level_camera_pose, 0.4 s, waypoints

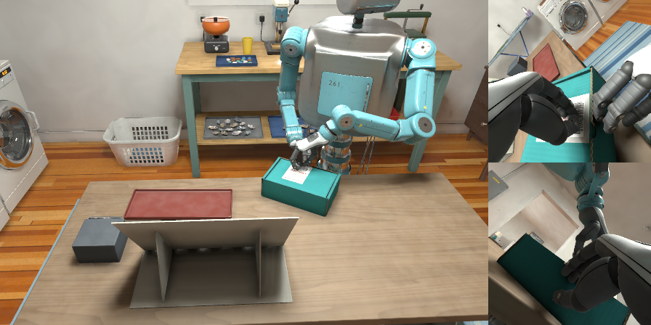R 235 763 1074, 2 52 -85, 2 -85 -52, 26, tips 15 28 125, 21 68 126, 4 68 127. L 218 719 1023, -2 100 -1, 100 2 8, 4, tips 17 -46 118, 20 -57 122, 2 -74 125. Base. Camera 1592, 0 57 82, 100 0 0
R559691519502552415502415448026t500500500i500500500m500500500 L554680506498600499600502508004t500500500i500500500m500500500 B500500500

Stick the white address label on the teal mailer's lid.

R558691518503554416501416446026i500498499m499502500 L555674507499600500600501506034t498524507i501485504m502503500
